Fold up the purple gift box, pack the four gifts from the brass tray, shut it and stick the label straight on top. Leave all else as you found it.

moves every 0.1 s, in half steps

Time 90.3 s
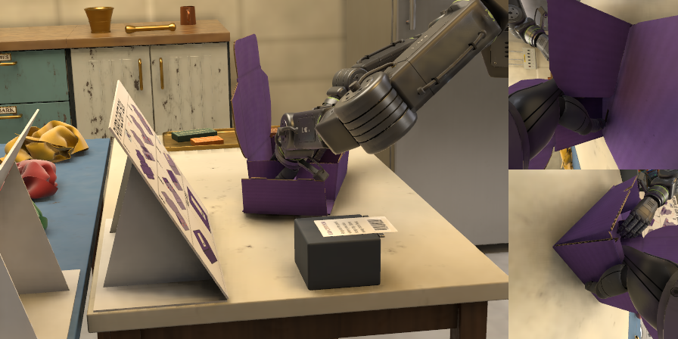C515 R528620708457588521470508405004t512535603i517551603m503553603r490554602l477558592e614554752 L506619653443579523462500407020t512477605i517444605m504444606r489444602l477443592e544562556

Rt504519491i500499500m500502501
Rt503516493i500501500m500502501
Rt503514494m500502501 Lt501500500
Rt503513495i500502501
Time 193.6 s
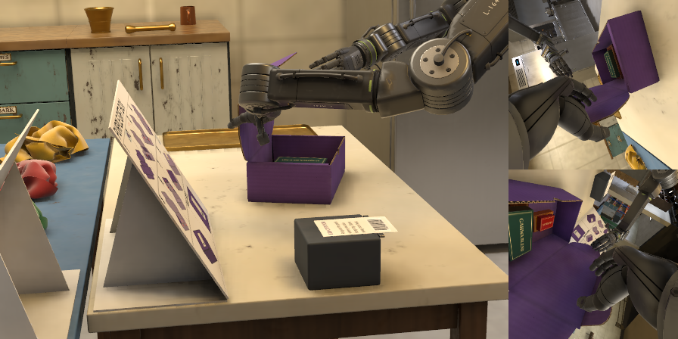C515 R529572700405530506494501400048t512509604i519570605m503569605r490570602l477571591e626540771 L494581640440547564427500431048t513491605i518430606m503430605r490430602l477428592e573552577

R510520596499464476500
R480524594500464482500
R455530591502462486500
R444532586502458487500
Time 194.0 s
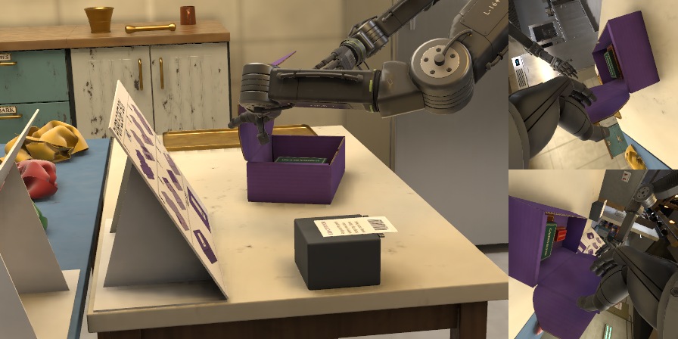C515 R529578717411542483519500402048t512509604i518570606m503569605r490570602l477571591e618520777 L494581640439547564427500431048t513491605i518430606m503430605r490430602l477428592e573552577

R431524575503460489500
R413514557504468491500
R418504537504480495500
R446500517
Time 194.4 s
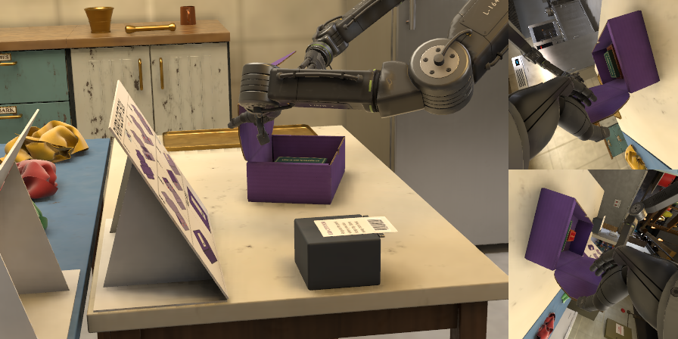C515 R515581727418546466538500408048t512509604i518570606m503569605r490570602l477571591e602518769 L494581640439547564427500431048t513491605i518430606m503430605r490430602l477428592e573552577

R476498506502496499500
R496496500500500500500
hold
hold
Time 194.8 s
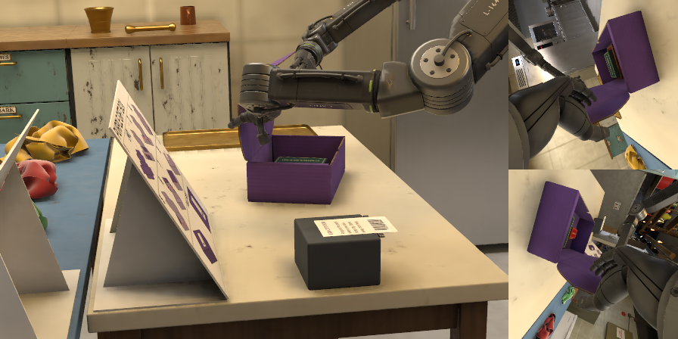C515 R512581728419547465540500408048t512509604i518570606m503569605r490570602l477571591e599518767 L494581640440547564427500431048t513491605i518430606m503430605r490430602l477428592e573552577

hold
hold
L502498499
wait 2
R493498490 L497498511
R484498482 L494498523
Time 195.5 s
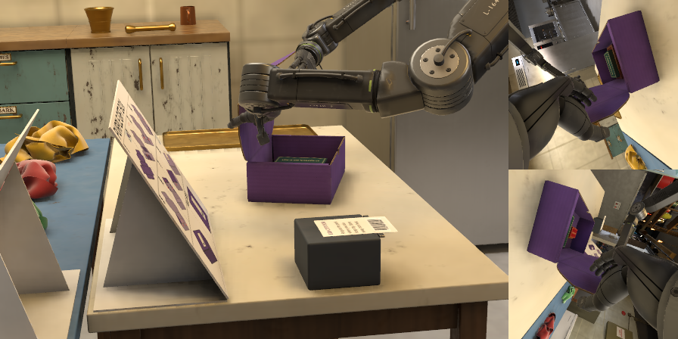C515 R512581727419547465539500408048t512509604i518570606m503569605r490570602l477571591e599518766 L494581641440547564427500431048t513491605i518430606m503430605r490430602l477428592e573552577

R488498477 L500498525
R500498478 L510498519
R512498480 L519498515
R518496482 L524498512500498500500
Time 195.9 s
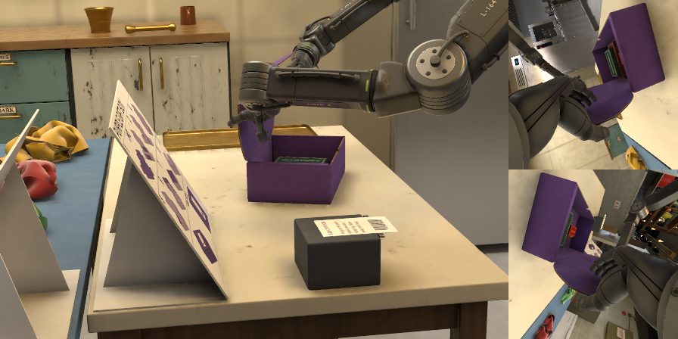C515 R511581724419547465539500408048t512509604i518570606m503569605r490570602l477571591e598518765 L494581645440547564427500431048t513491605i518430606m503430605r490430602l477428592e573553579

R520498483501504502500 L527498508500496500500
R522498482500506500500 L527498508500492500500
R523498479500510500500 L529500507500490500500
R524498476500514500500t501501500 L531498511501486502500t500498500
